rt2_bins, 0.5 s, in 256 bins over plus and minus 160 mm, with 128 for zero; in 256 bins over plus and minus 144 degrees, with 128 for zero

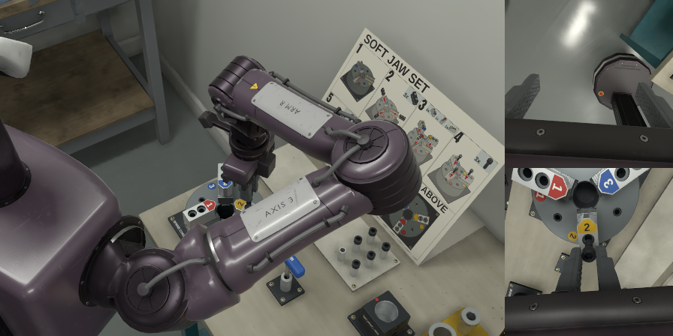R 418 -144 1039, 0 0 -100, 100 5 0, 16. L 495 347 1214, 0 0 -100, 0 -100 0, 110. Base. Camera -191 -500 1973, 55 31 -78, 51 -86 1

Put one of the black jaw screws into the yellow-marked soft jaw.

0 127 128 118 128 128 128 255 128 128 128 128 128 128 0 128 128 128
